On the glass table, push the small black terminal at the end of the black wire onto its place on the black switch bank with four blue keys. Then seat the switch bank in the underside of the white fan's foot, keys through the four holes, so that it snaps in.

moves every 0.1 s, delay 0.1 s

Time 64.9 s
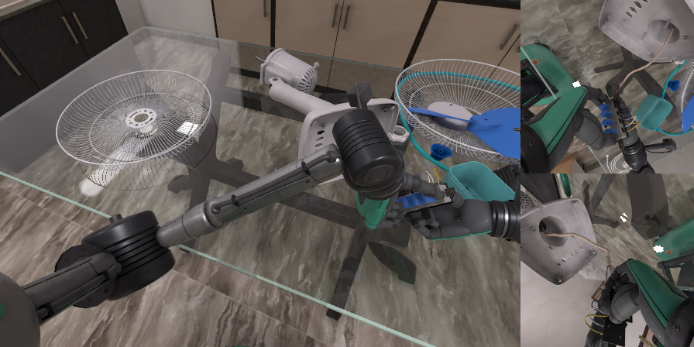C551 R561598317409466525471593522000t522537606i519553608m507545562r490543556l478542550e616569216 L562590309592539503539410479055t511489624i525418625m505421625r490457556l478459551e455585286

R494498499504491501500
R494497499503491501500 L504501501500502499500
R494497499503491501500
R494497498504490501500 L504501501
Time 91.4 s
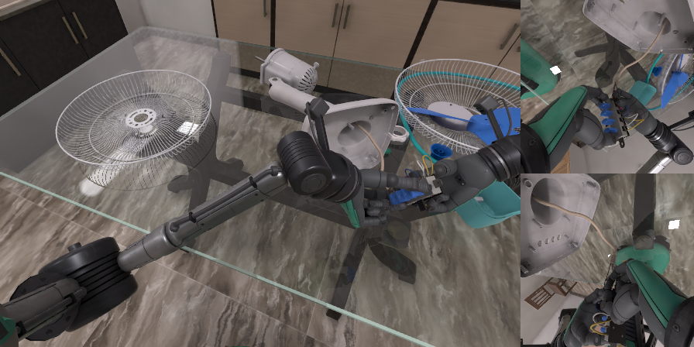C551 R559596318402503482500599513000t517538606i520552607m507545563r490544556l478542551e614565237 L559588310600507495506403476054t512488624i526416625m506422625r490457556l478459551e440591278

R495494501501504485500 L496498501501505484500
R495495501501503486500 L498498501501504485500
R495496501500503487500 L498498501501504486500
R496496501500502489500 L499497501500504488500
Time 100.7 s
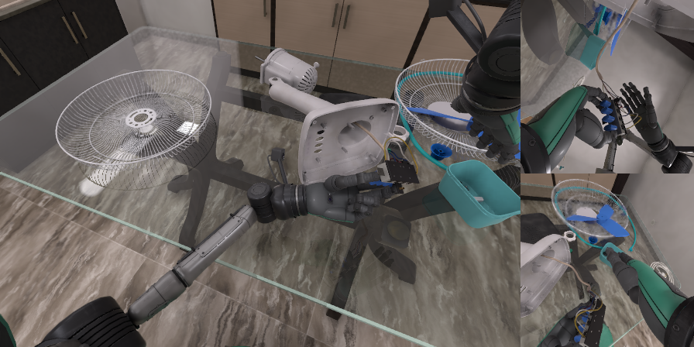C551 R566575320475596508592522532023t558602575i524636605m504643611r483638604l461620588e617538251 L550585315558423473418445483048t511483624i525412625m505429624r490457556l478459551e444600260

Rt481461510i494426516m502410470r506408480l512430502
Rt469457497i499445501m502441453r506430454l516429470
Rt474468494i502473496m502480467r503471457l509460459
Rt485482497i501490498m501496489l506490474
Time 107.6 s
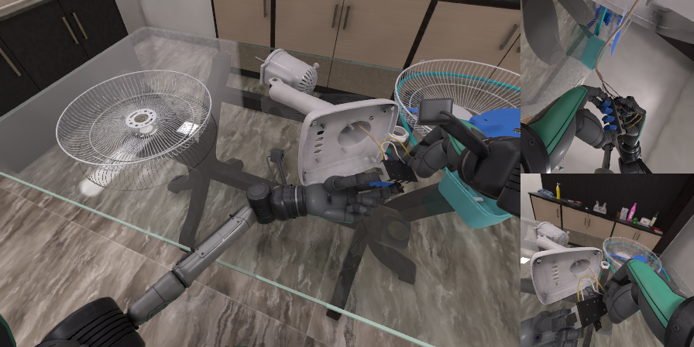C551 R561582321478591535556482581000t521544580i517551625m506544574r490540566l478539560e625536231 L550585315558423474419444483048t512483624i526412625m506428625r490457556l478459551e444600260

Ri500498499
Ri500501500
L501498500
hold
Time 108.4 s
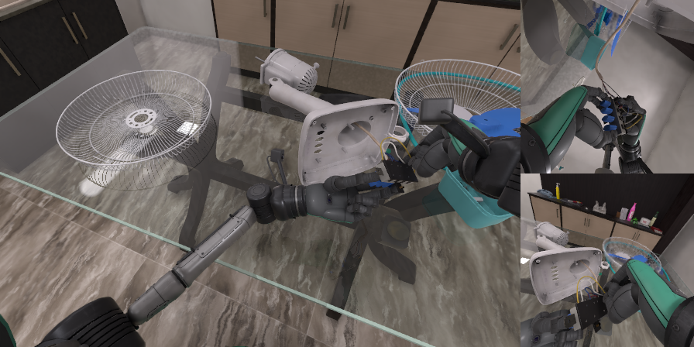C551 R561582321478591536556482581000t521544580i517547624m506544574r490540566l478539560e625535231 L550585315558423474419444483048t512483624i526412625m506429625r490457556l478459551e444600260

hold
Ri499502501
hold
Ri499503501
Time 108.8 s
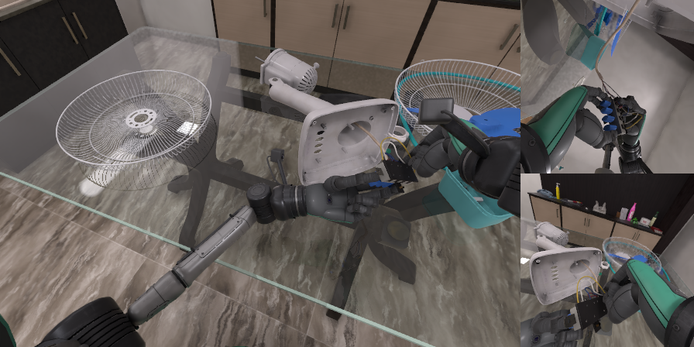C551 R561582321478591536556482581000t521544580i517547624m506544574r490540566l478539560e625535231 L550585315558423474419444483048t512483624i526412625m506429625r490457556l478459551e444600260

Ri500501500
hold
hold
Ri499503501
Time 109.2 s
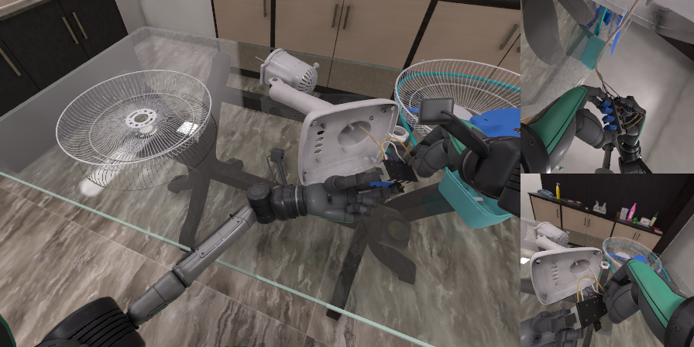C551 R561582321478591535556482581000t521544580i517549625m506544574r490540566l478539560e625535231 L550585315558423474419444483048t512483624i526412625m506429625r490457556l478459551e444600260

hold
R498502500
R497503500i500499500
R497505500i500498499
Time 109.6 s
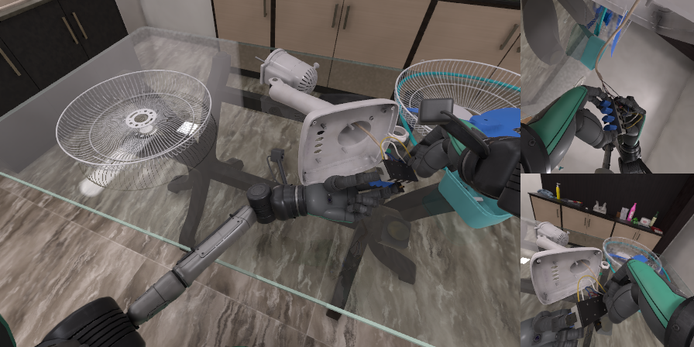C551 R561582321478591535556482581000t521544580i517551625m506544574r490540566l478539560e625535231 L550585315558423474419444483048t512483624i526412625m506428625r490457556l478459551e444600260

R496506500i500497499
R496507500i501496499
R495507499 Lt506464489i495533494m501504499
R495507499i500497499 Li495531495
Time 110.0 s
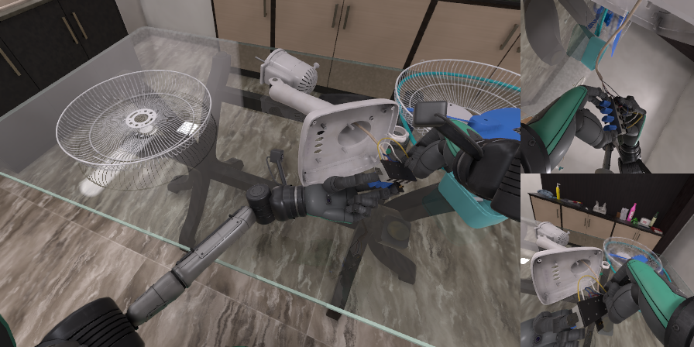C551 R560583321478591536556482581000t521544580i517549625m506544574r490540566l478539560e625536232 L549586315559423474419444483048t512483624i526412625m505428625r490457556l478459551e444600260

hold
Ri501495498
hold
hold
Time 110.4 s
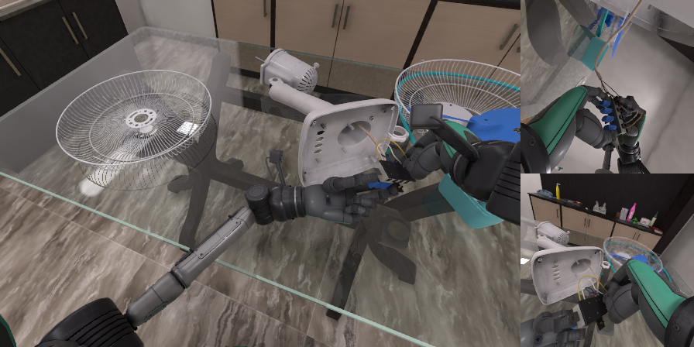C551 R560584322478591536556482580000t521544580i517550625m506544574r490540566l478539560e625536233 L549586316559423475419443483048t512483624i526412625m505428625r490457556l478459551e444600259

hold
Ri501493497
hold
Ri501493498
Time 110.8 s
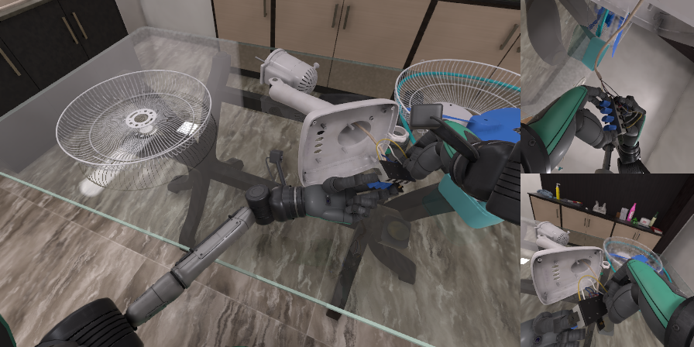C551 R560584322478591536557482580000t521544580i517549625m506544574r490540566l478539560e625536233 L549586315559423475419443483048t512483624i526412625m505428625r490457556l478459551e444600259

Ri501494498
Ri501492497
Ri501495498
hold
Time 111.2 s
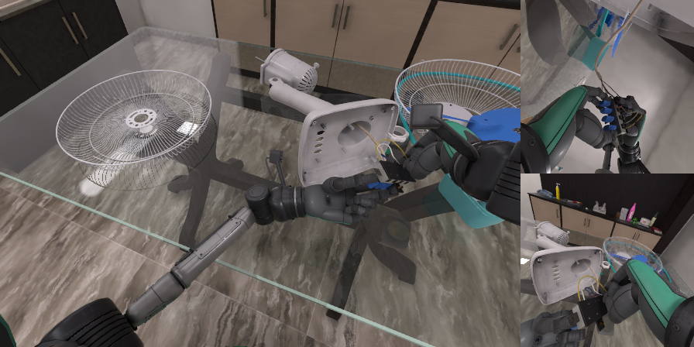C551 R560584322478591536557482580000t521544580i517547624m506544574r490540566l478539560e625536233 L549586315559423475419443483048t512483624i526412625m505428625r490457556l478459551e444600259

R496505498
hold
hold
hold
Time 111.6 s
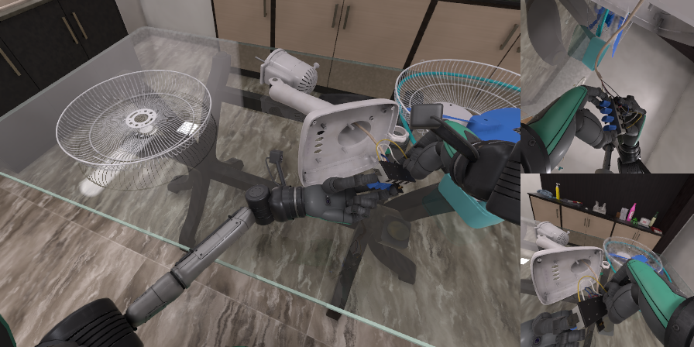C551 R560584322478591536557482580000t521544580i517547624m506544574r490540566l478539560e625536233 L549586315559423475419443483048t512483624i526412625m505428625r490457556l478459551e444600259

Ri500497499
hold
Ri500498499
Ri500497499
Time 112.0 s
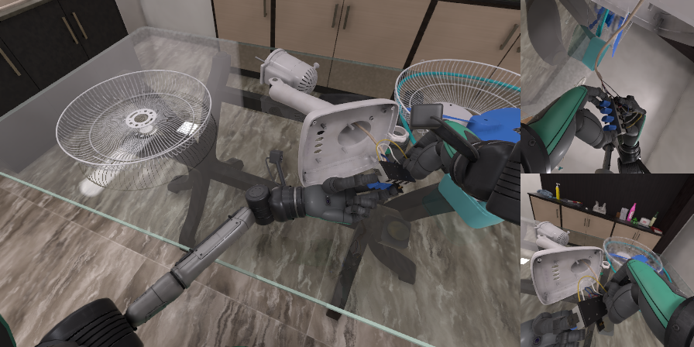C551 R560584322478591536557482580000t521544580i517547624m506544574r490540566l478539560e625536233 L549586315559423475419443483048t512483624i526412625m505428625r490457556l478459551e444600259

R495506498
R494508498i500498499
R494509498i501496498
R494510499
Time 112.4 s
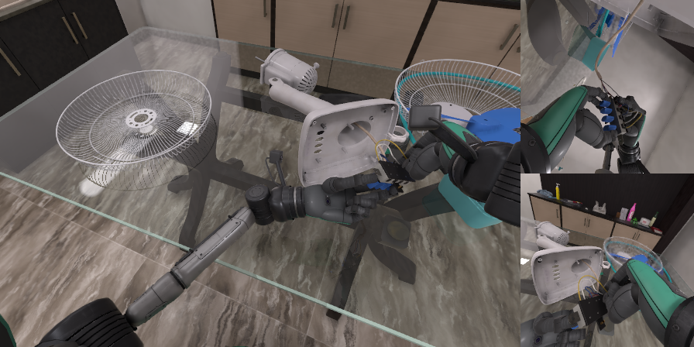C551 R560584322478591536557481580000t521544580i517549625m506544574r490540566l478539560e625536233 L549587316559423475419443483048t512483624i526412625m505428625r490457556l478459551e444600259

R493511498499499501500
R492511497 Lt506463488i496531496m501511494
R493510497
hold
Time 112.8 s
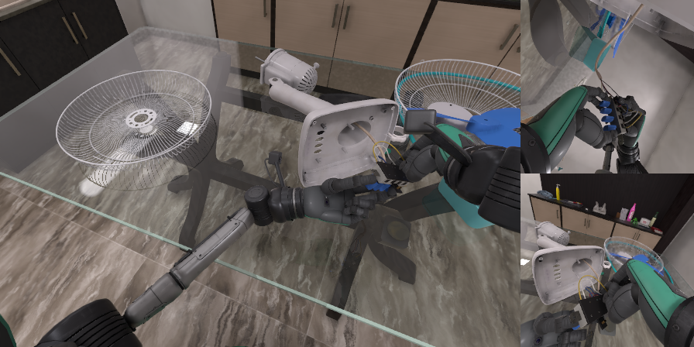C551 R559585322478590537557481580000t521544580i517548624m506544574r490540566l478539560e624537234 L549587316560424475420443483048t512483624i526412625m504429625r490457556l478459551e443600259

hold
R494510497i500497499
R493511497
R492512497
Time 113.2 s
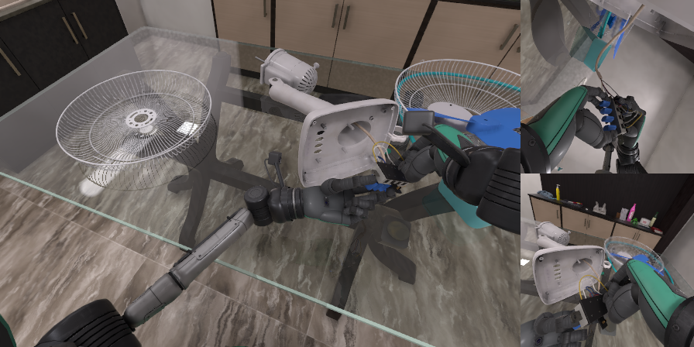C551 R559585322478590537557481580000t521544580i517549625m506544574r490540566l478539560e624537234 L549587316560424476420442483047t512483624i526412625m504430623r490457556l478459551e443600259

R492513497i500496498
hold
Ri501494497
hold
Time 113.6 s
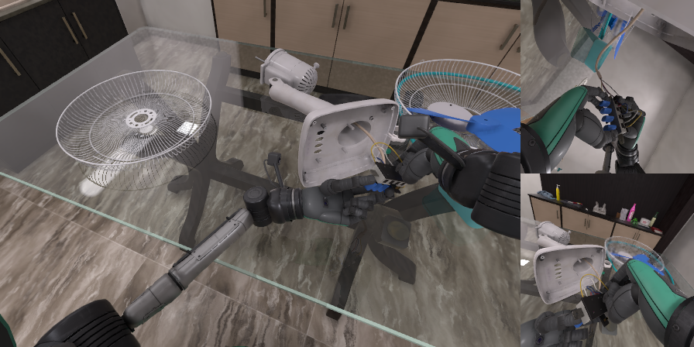C551 R558586322478590537557481580000t521544580i517551625m506544574r490540566l478539560e624537235 L549588316561424476420442483047t513482624i526411625m504430623r490457556l478459551e443600259

hold
R493512497
R492513497
R491514497i501495498
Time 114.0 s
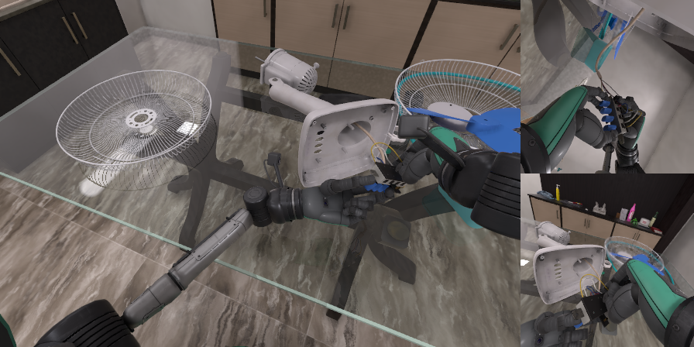C551 R558586322478590537557480580000t521544580i517550625m506544574r490540566l478539560e624538235 L549588316561424476421442483047t513482624i526411625m504430623r490457556l478459551e443600259

R491515497
hold
hold
Ri501495498
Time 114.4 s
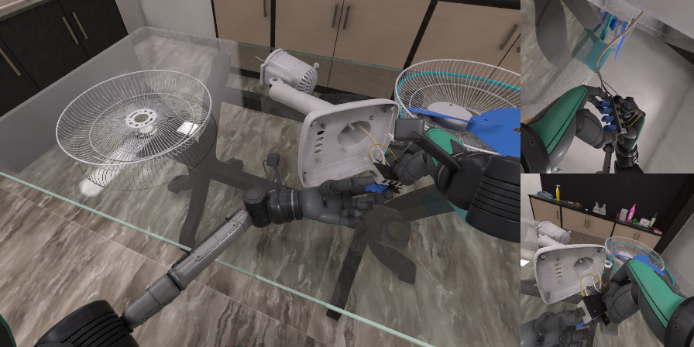C551 R557587322479590538557480580000t521544580i517550625m506544574r490540566l478539560e624538235 L548589316561424477421441483047t513482624i526411625m504429623r490457556l478459551e443600259

Ri501496498
hold
R492514496
R491515496
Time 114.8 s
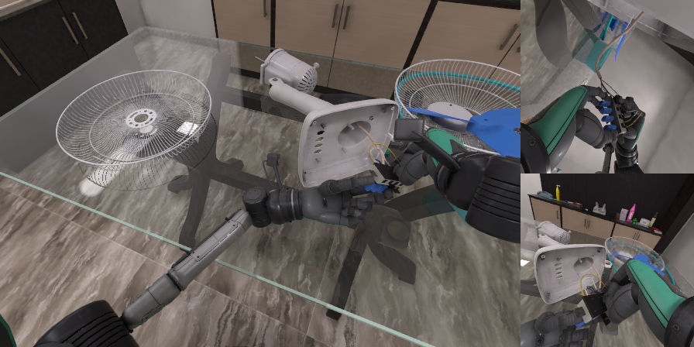C551 R557587322479590538557480580000t521544580i517551625m506544574r490540566l478539560e624538235 L548589316561424477421441483047t513482624i527411625m504429623r490457556l478459551e442600259

R490516496
R490517496
hold
hold
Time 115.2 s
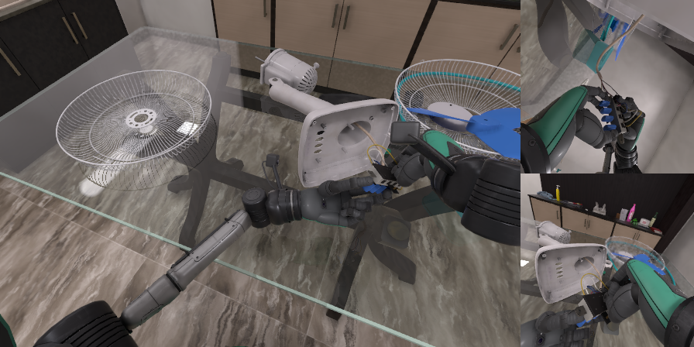C551 R557588322479590538557480580000t521544580i517552626m506544574r490540566l478539560e623539236 L548589316562425477421441483047t513482624i527411624m504429623r490457556l478459551e442600259

Ri501493497
Ri501493497
hold
Ri501493497
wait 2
Ri501492497
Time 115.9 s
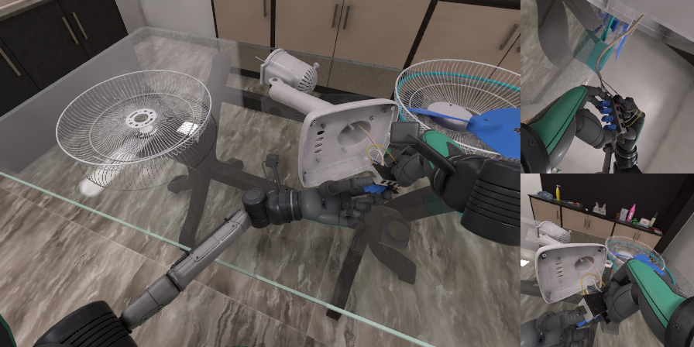C551 R557588322479590538557480580000t521544580i517552626m506544574r490540566l478539560e623539236 L548589316562425477421440483047t513482624i526411624m504429623r490457556l478459551e442600259

Ri501492497
Ri501492497
Ri501492497
Rt500499501
Ri501491497
hold
Ri501491496
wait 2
Ri502491496
Rt501499501i502490496
hold
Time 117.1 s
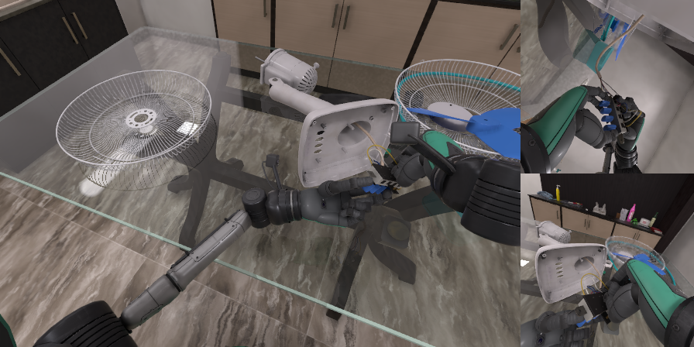C551 R557588322479590538557480580000t521544580i517552626m506544574r490540566l478539560e623539236 L548589316562425477421440483047t513482624i526411624m504429623r490457556l478459551e442600259

hold
hold
Rt500499501
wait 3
Rt499499501
hold
hold
R494512496
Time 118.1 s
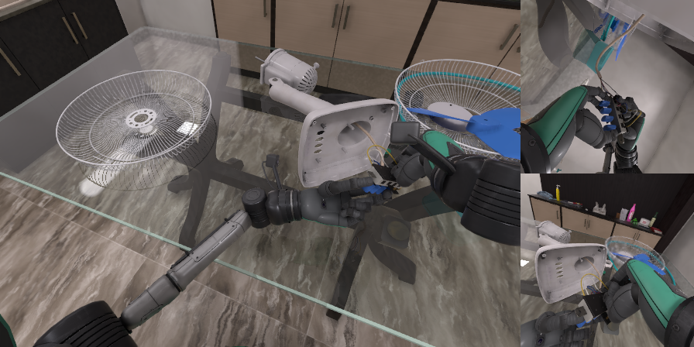C551 R557588322479590538557480580000t521544580i517551625m506544574r490540566l478539560e623539236 L548589316562425477421440483047t513482624i526411624m504429623r490457556l478459551e442601259

R495508496
R497506496t500499501i501490496
R497505497i501491496
R498504497t500501499
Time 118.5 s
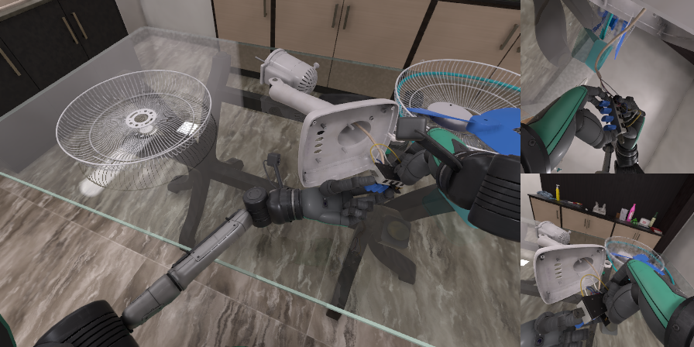C551 R558587322478590537557480580000t521543581i517549625m506544574r490540566l478539560e624538235 L549588315561424477421441484047t513482624i526411624m504429623r490457556l478459551e443600259

R498503497i501493497
R499502497i501494497
R499500497i501495497
R500499498
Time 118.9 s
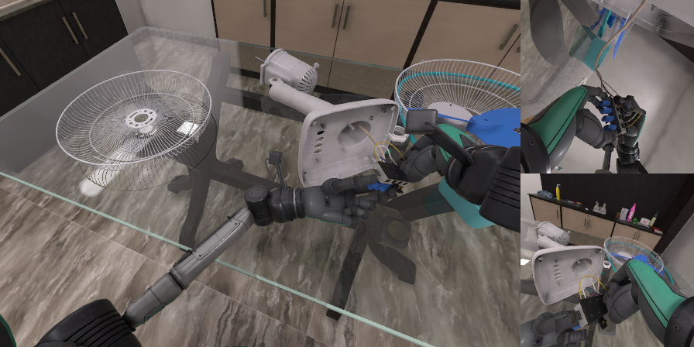C551 R559585322478590537557481580000t521544580i517547624m506544574r490540566l478539560e624537233 L549587315560424475420443483047t512482624i526411625m504430623r490457556l478459551e443600259

R500499498i500496498
R499500498
hold
Ri500498499
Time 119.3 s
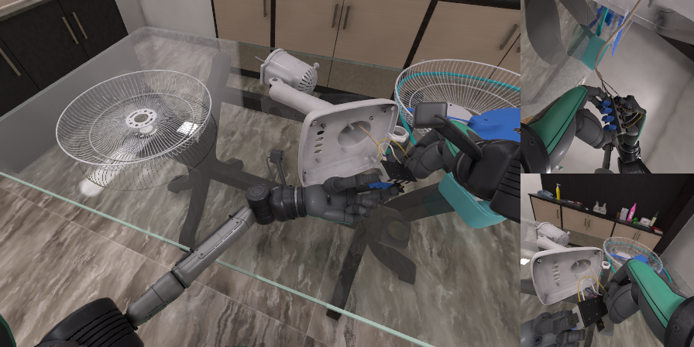C551 R560583322478591536556482581000t521544580i517546624m506544574r490540566l478539560e625536232 L549586315559423474419444483047t512482624i526411625m505430622r490457556l478459551e444600259

hold
R498504499i500499499
R499504500496497503500i500499499
R499504500492495506500i500500499
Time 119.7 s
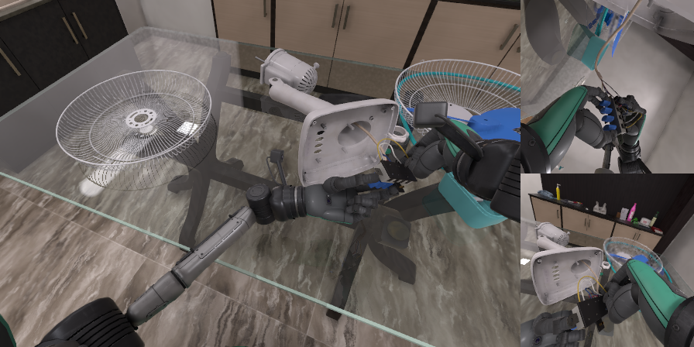C551 R560583322477591535556483581000t521544580i517546624m506544574r490540566l478539560e625536232 L549586315559423474419444483047t512482624i526411625m505430622r490457556l478459551e444600260

R500503501490494507500
R500503501490493508500i499501500 Lt507463488m501507498
R500504501489492510500i499502500
R500504502488492510500i499502500e501494499
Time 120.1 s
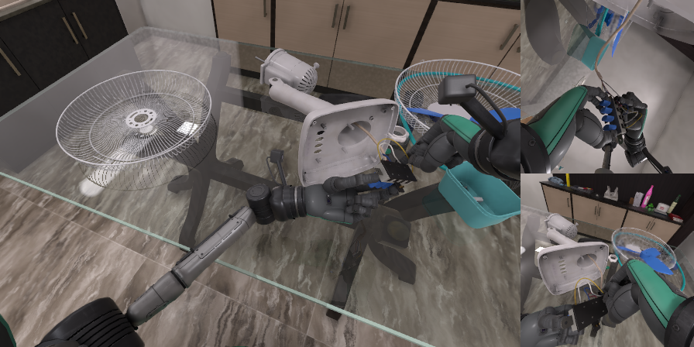C551 R561583322465591521549500587000t521544580i517546624m506544574r490540566l478539560e626534229 L549586315559423474419444483046t512482624i526411625m505430622r490457556l478459551e444600260

R500504502488491510500i499503500e500494502
R500504502488491510500
R500503502488492510500i499504501
R499503502490493509500i499505501
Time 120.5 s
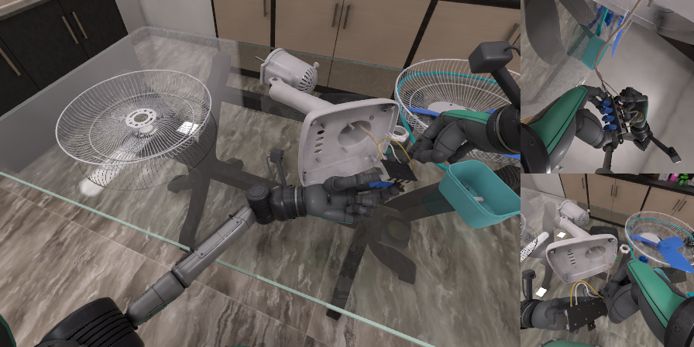C551 R561584323450587500537522590000t521544580i517546624m506544574r490540566l478539560e626532229 L549586315559423474419444483046t512482624i526411625m505430622r490457556l478459551e444600259

R498503500494495506500
R498503499i498506501
Ri498507501
hold
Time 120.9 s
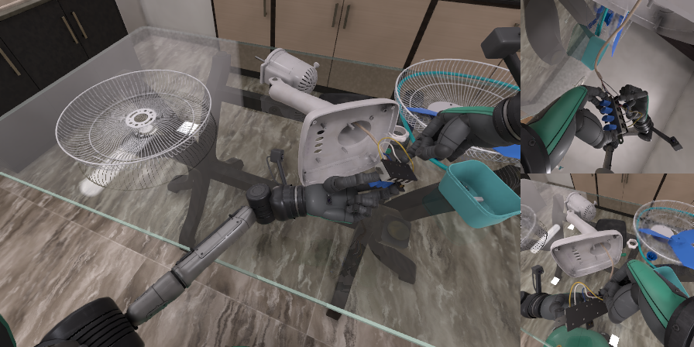C551 R561583323444583491530530590000t521544580i517546624m506544574r490540566l478539560e625532231 L549586315559423474419444483046t512482624i526411625m505430622r490457556l478459551e444600259

R497503498499500500500i498509502
R496505498498501500500i498509502
R495506498497502499500i498510502
R495507498497502499500i497510502
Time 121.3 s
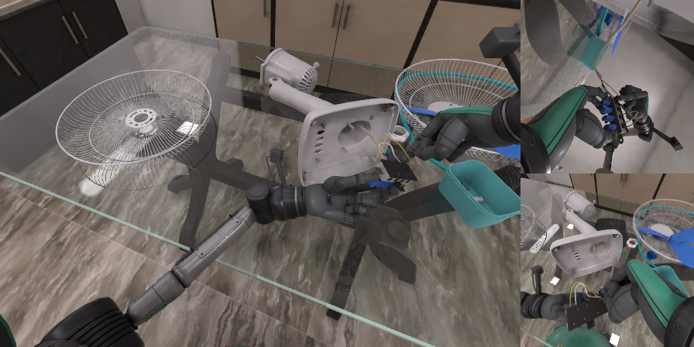C551 R561584323444582491532531590000t521544580i517548624m506544574r490540566l478539560e625532231 L549586315559423474419444483046t513482624i526411625m505431622r490457556l478459551e444600260

R494508498496502500500i497511502
R494509498496502500500
R494510498496501500500
R493510497496501499500i497511502
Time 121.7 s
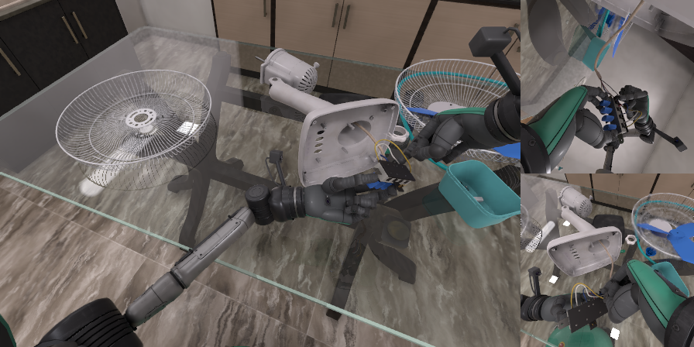C551 R560585323444582490535535587000t521544580i517548625m506544574r490540566l478539560e625532233 L549587315559424475420443483046t513482624i527411625m505431622r490457556l478459551e444600259

R493510496496502499500
R493510496
R494509496i497511502
Ri497512502
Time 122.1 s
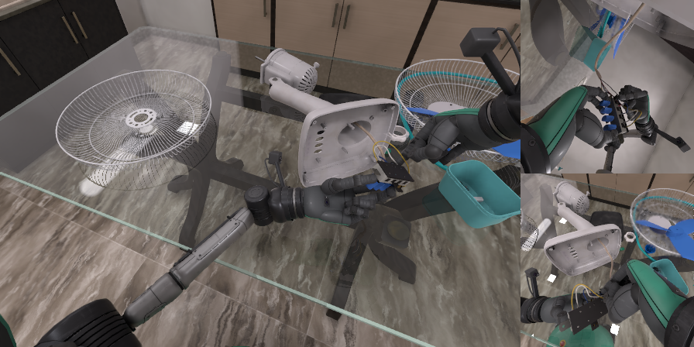C551 R560586323445583489537537585000t521544580i517549625m506544574r490540566l478539560e624532235 L549587315560424476420442483047t513482624i527411625m504430623r490457556l478459551e443600259

hold
hold
R493510495499500501500i497512502
R492512495500500501500
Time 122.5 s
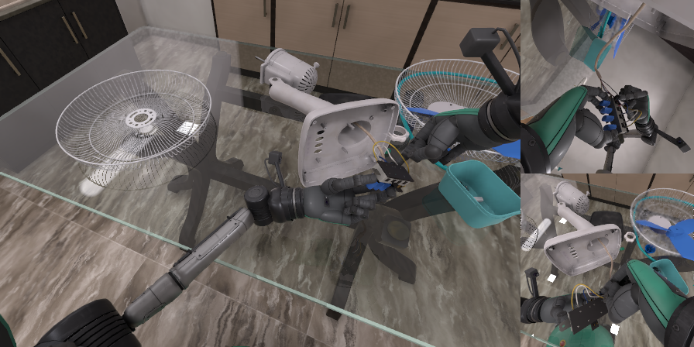C551 R560586323444582489537537585000t521544580i517549625m506544574r490540566l478539560e624532235 L549587315560424476420442483047t513482624i527411625m504430623r490457556l478459551e443600259

R492513494501501501500i497512502
R491514494501501502500
R491515493500501502500i497513502
R490515493500500502500
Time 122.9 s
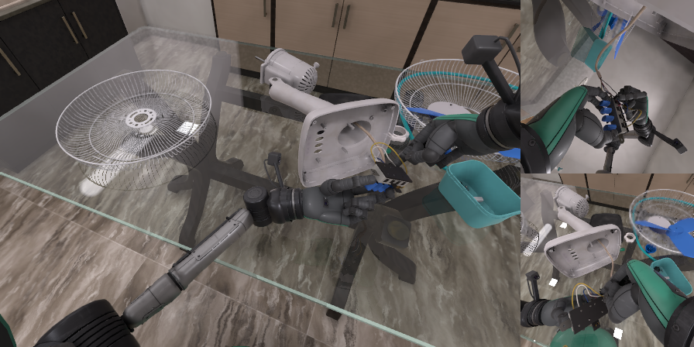C551 R559587323442582493539534586000t521544580i517549625m506544574r490540566l478539560e625533233 L549588315561424476421442484047t513482624i527411625m504430623r490457556l478459551e443600259

R489516493500500502500
R489516492500501501500
R490515493
hold
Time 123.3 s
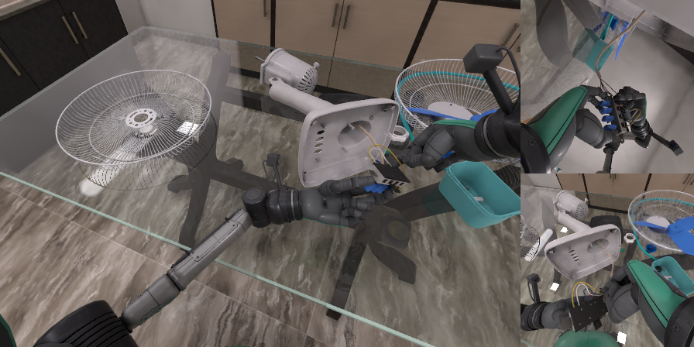C551 R559588323441581498541532586000t521544580i517550625m506544574r490540566l478539560e625534232 L548589315561424477421441484047t513482624i527411625m504429623r490457556l478459551e442600259

hold
R493510494
R495506495
R498502497
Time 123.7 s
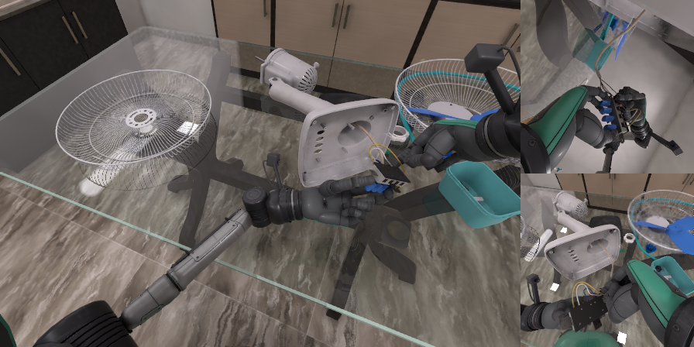C551 R559587323441581498541532586000t521544580i517551625m506544574r490540566l478539560e625534231 L548588315561424477421441484047t514482624i527411625m504430623r490457556l478459551e442600259

R500499498
R502497498i498511502
R504495499
R506493500i498510502
